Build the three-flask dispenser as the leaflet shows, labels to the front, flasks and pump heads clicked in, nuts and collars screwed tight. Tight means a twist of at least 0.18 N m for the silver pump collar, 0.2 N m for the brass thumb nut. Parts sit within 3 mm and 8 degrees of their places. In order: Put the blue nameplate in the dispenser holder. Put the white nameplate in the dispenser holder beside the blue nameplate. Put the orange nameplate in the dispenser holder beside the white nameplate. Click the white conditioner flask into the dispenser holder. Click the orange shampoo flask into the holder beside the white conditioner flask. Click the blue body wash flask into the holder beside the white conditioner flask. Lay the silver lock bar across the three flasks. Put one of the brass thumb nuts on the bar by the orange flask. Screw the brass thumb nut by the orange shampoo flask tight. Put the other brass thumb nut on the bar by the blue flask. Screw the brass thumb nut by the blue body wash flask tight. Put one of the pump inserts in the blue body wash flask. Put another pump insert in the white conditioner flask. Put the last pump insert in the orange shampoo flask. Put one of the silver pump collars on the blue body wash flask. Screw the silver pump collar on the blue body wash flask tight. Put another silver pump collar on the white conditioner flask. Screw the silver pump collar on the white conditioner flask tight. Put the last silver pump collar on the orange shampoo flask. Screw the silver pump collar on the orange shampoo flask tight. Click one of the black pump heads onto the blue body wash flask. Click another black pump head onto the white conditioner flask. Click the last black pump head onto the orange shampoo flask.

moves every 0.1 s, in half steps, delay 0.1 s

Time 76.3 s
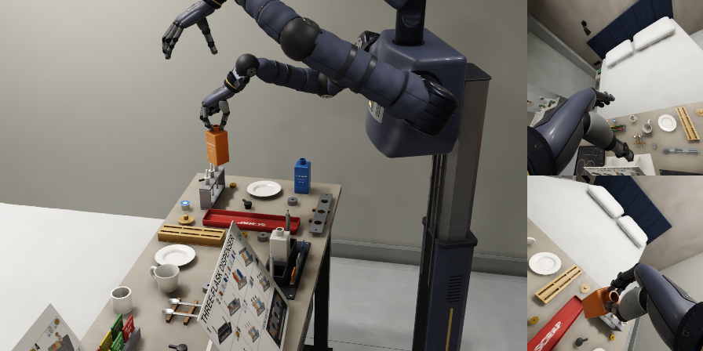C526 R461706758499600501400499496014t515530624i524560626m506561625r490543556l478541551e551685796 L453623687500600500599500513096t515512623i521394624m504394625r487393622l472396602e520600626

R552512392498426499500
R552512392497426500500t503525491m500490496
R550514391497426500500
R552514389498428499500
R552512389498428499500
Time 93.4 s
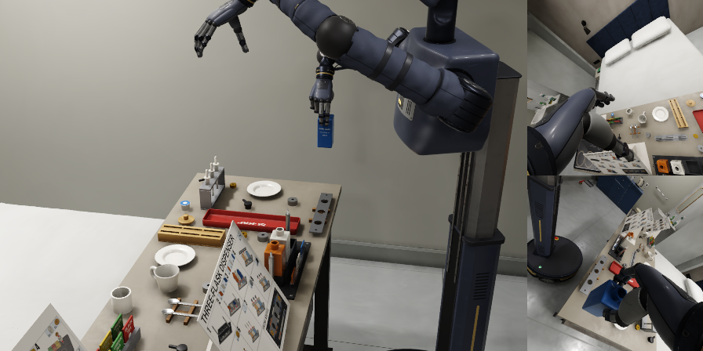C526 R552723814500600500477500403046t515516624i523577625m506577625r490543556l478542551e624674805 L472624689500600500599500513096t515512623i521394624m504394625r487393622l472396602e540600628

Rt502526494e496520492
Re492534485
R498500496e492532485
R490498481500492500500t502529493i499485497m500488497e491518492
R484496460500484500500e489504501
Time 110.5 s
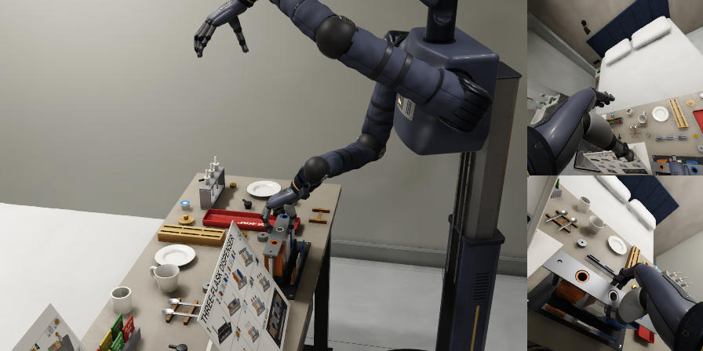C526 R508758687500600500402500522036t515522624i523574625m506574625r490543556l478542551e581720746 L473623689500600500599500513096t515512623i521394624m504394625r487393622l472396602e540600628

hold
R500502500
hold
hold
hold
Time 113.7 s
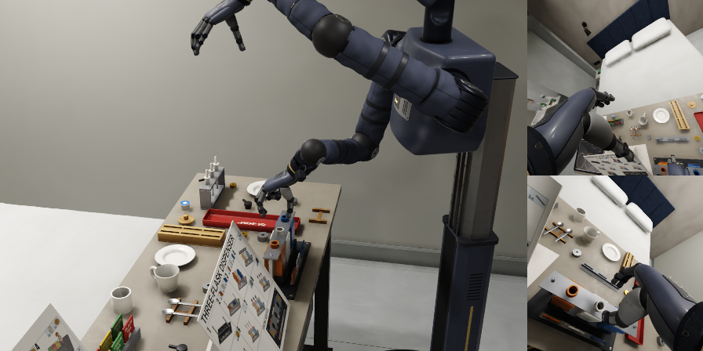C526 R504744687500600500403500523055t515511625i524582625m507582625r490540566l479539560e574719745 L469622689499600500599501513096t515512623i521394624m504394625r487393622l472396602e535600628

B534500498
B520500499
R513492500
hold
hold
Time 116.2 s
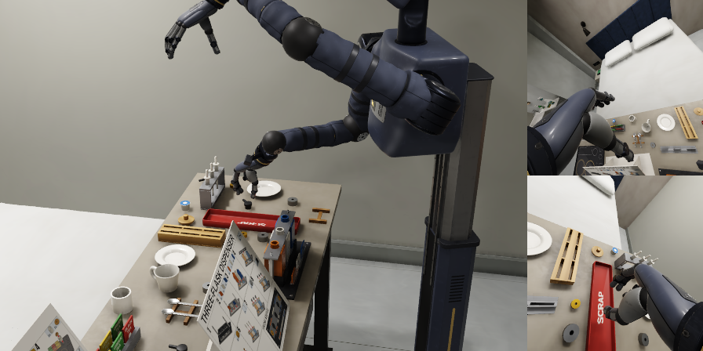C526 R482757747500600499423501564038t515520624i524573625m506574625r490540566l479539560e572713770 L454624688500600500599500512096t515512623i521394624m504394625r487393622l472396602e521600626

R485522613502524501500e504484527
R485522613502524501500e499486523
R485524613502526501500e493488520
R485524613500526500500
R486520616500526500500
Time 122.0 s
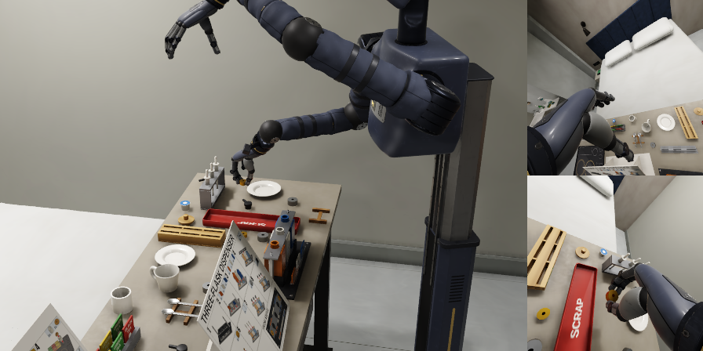C526 R480755761500600501419500559016t515531624i524563625m506562625r490542556l478542551e574707780 L454624688500600500599500512096t515512623i521394624m504394625r487393622l472396602e521600626

R523488380499462502500t502510497i499494498m500497498r500501499
R523488380498464499500t502508498i499495499m500498499e487512478
R523488380498464499500
R523488383500462500500i499494499r500501500
R524488382498462499500t501508498
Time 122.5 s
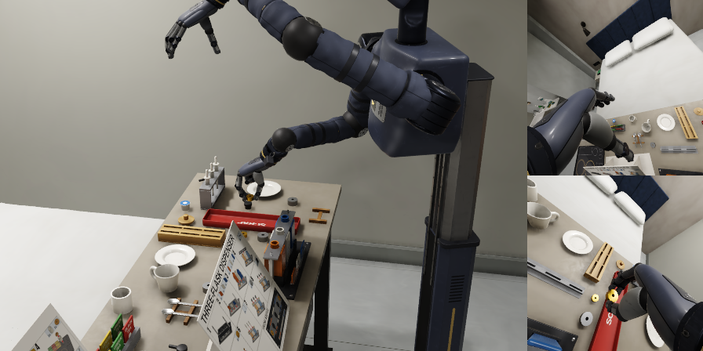C526 R487751725500600501403500524017t516531624i524564625m507562624r490543555l478542550e572711773 L454624688500600500599500512096t515512623i521394624m504394625r487393622l472396602e521600626

R523486380498462499500
R523488380500464500500
R524488382500464500500t501509498e469514453
R524488382498462499500e465512452
R524488382497462500500e466510445
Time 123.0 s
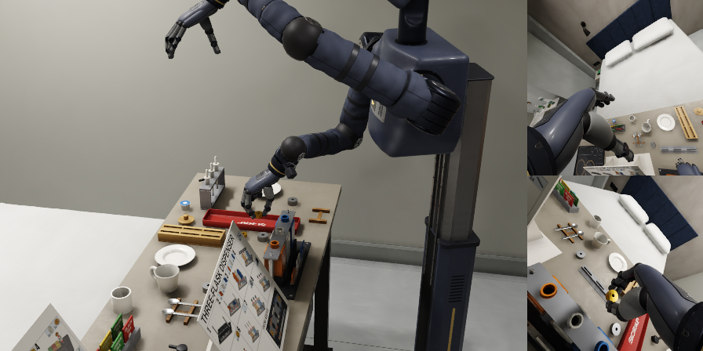C526 R493748695500600501400500493017t516531624i524564626m507562624r490543556l478542550e565716761 L454623688500600500599500512096t515512623i521394624m504394625r487393622l472396602e521600626

R524488382497464500500t501510497i499493498m500496499e466508438
R520488386498464499500t501512497i499492498
R518496405500470500500t501512496i499492497
R514506431499476502500t501513496i498491497m499494498
R509522461498486499500
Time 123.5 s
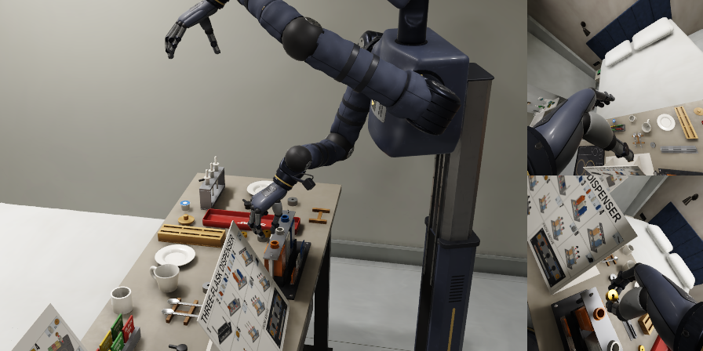C526 R499746663500600501409500458016t515531624i524563625m507562625r490543556l478542550e556718744 L454624688500600500599500512096t515512623i521394624m504394625r487393622l472396602e521600626

R504530483498496499500
R503524497t502511497i499492498m500496499
Rt502509498i499493498m500497499
R500500500
Rt501509498
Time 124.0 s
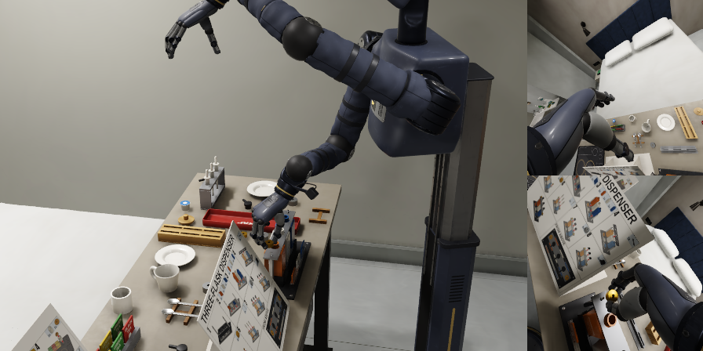C526 R500751659500600500411501455016t515531624i524563625m506562625r490543556l478542550e556718742 L454624688500600500599500512096t515512623i521394624m504394625r487393622l472396602e521600626

R501500498
R507506495499500502500
R511512493497500503500
R507514495
R503514497499500502500
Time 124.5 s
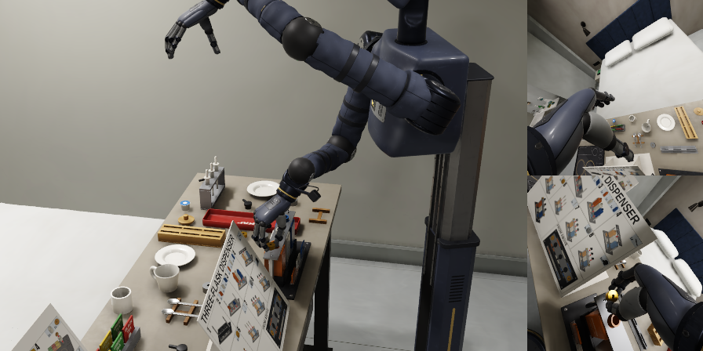C526 R502753658499600499411499455017t515530624i523563625m506561625r490543556l478542550e558719742 L454624688500600500599500512096t515512623i521394624m504394625r487393622l472396602e521600626

R501518498
R502520501
R500512500
R500504500
hold
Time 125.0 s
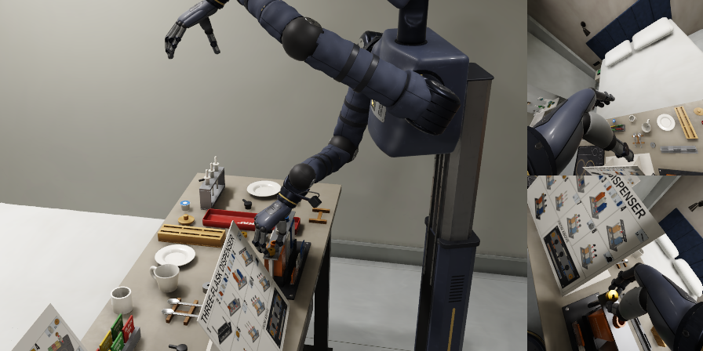C526 R502757658499600499411498455016t515530624i523563625m506561625r490543556l478542550e559719742 L454624688500600500599500512096t515512623i521394624m504394625r487393622l472396602e521600626

hold
R498500499501544498500e525510455
R497498497503586497500t501508498i500495499m500498499
R498496496501602498500t501503500i500499500m500499500e532506397
R500496497500598500500t501500500i500502500m500501500e490492419
R498496499502562501500t501498500i499503500m500502500e478490455
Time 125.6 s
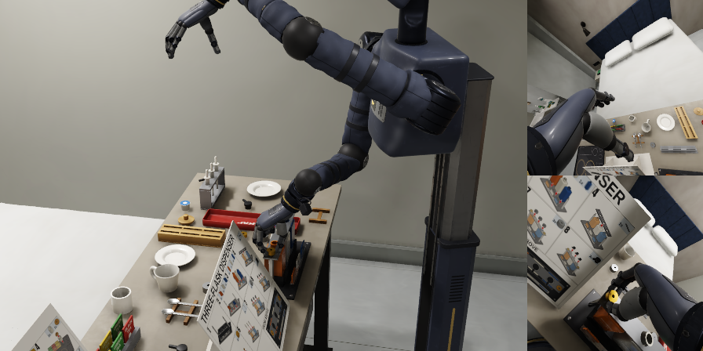C526 R502757658500600499400500503017t513530624i524563625m506562625r490543556l478542550e566721727 L455623688500600500599500512096t515512623i521394624m504394625r487393622l472396602e521600626

R497496500502524501500t501497500i500504500m500503500
R499498502t501496500i500505500m500504500
Rt501497500m500505500r500498504l500498504
Rr500499503l500499503
Rr500498507l501498506
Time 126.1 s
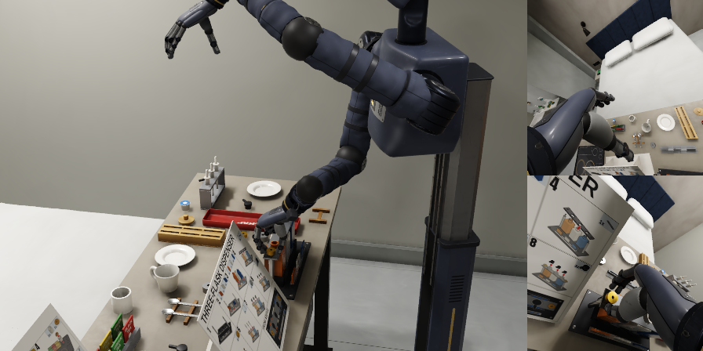C526 R501756658499600500405500531027t514525625i524568625m506567625r490543556l478541551e563720721 L454624688500600500599500512096t515512623i521394624m504394625r487393622l472396602e521600626

Rt501497500i500503500m500504500r500500504l501499502
R493500502r500500504l500500502e488500505
R487500502r500500502l500500502e477496509
R483500496r500500502e465492504
R476500488r500500502e457488498
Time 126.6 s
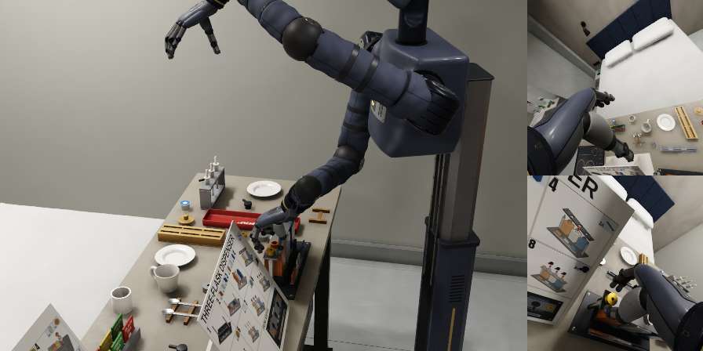C526 R500756658499600500405499531034t515522625i524571625m506572625r490541563l478540556e560719722 L454624688500600500599500512096t515512623i521394624m504394625r487393622l472396602e521600626

R472500490r500500502l500500502e455486501
R469500500t500504499r500499501e466488503
R471500512t500506499r500499501
R479500524t499508499l501500501
R491500532t497508499
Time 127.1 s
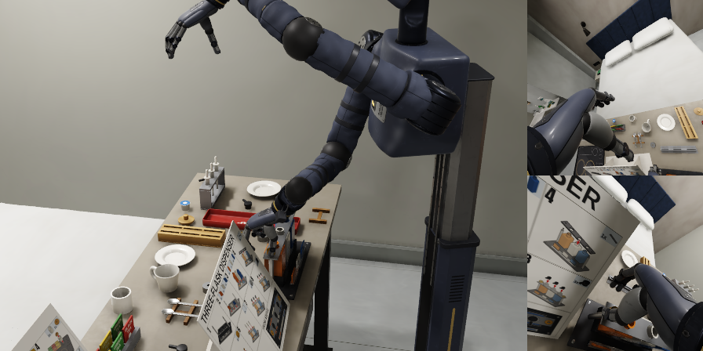C526 R493756656500600500405500531039t518517625i524572625m506572625r490541566l478540559e551717723 L454623688500600500599500512096t515512623i521394624m504394625r487393622l472396602e521600626

R504500535t494507499
R520502530t491502499
R530504520t491498500
R534504503t493494501
R530502486t496492501
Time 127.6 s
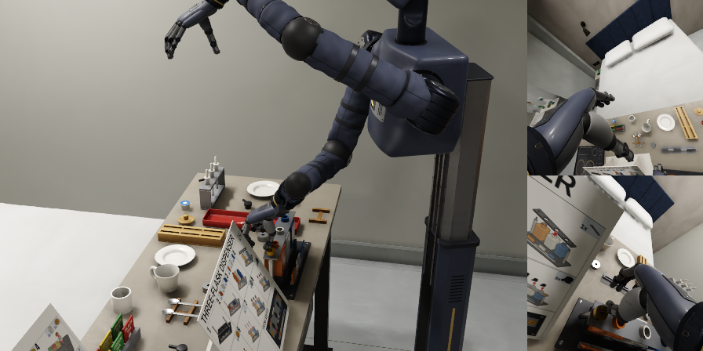C526 R495756663499600500405499531026t514530623i524572625m506572625r490540566l479540560e554718729 L454624688500600500599500512096t515512623i521394624m504394625r487393622l472396602e521600626

R519500474t501493501
R507500470
R492500472t505497501
R481498479t506499501
R475498489t506502500e478492489
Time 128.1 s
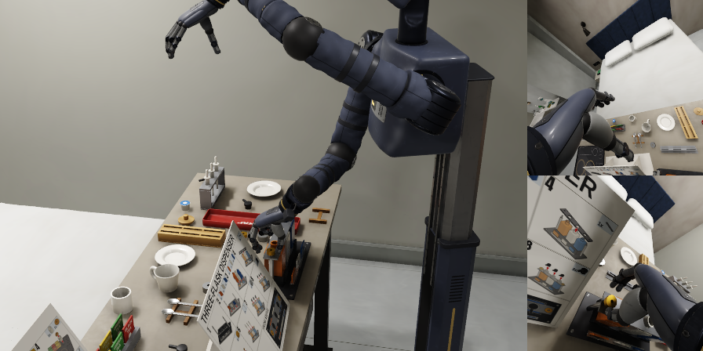C526 R499756658500600500405500531038t511518624i524572625m506572625r490540566l479540560e555718724 L454623688500600500599500512096t515512623i521394624m504394625r487393622l472396602e521600626

R469500500t505505500
R473500514
R482500524t500506499
R495500530t497505499
R506502534t494505499
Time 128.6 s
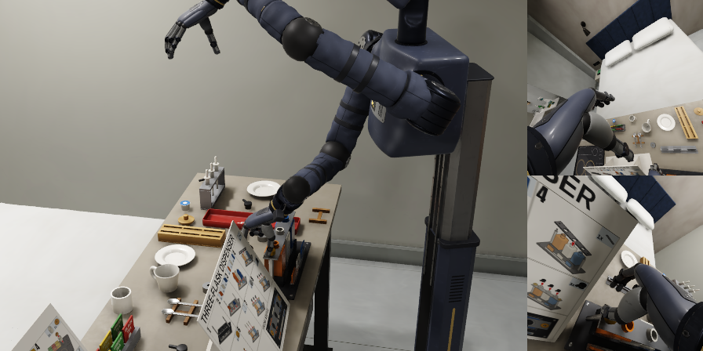C526 R492756658500600500405500531037t521519625i524572625m506572625r490540566l479540560e551717724 L454624688500600500599500512096t515512623i521394624m504394625r487393622l472396602e521600626

R518502528t491502500
R530502520t489498500
R536504504t491494501
R533504489t493490501
R523502475t497489502
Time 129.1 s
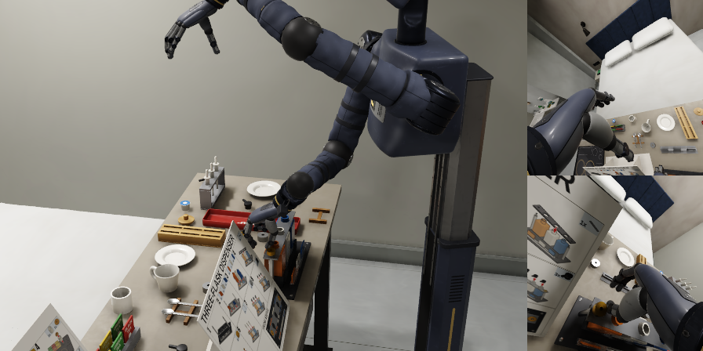C526 R496756663499600500405499532026t513531623i524572625m506572625r490540566l479540560e554718729 L454624688500600500599500512096t515512623i521394624m504394625r487393622l472396602e521600626

R511500468t501490502
R495500469t503494501
R482500477t504497500
R475500489t505500500
R473500501t504503500
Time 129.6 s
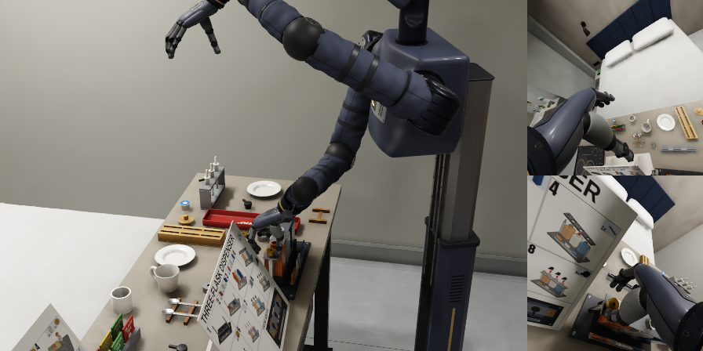C526 R497756656499600500405499531041t511516625i524572625m506572625r490540566l479540560e554718723 L454623688500600500599500512096t515512623i521394624m504394625r487393622l472396602e521600626

R474500512t503506500
R479500524t502509499e488498521
R491500532t499511499e493500530
R504502535t495511499
R517502533t491509499
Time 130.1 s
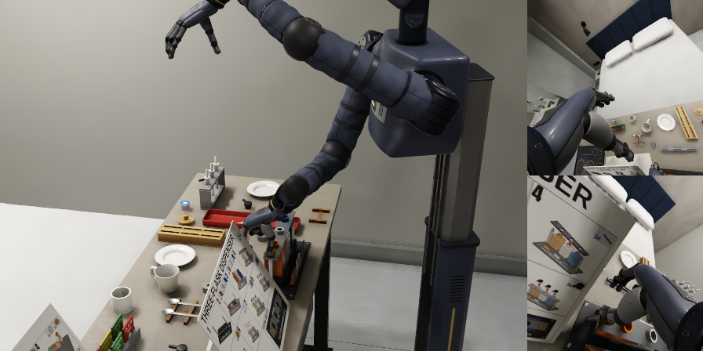C526 R492756658499600499405500531041t522516625i524572625m506572625r490540566l479540560e551717725 L454623687500600500599500512096t515512623i521394624m504394625r487393622l472396602e521600626

R526504528t486506499
R534502513t484499500
R536502494t487493501
R529502475t491489502
R520502467t496487502
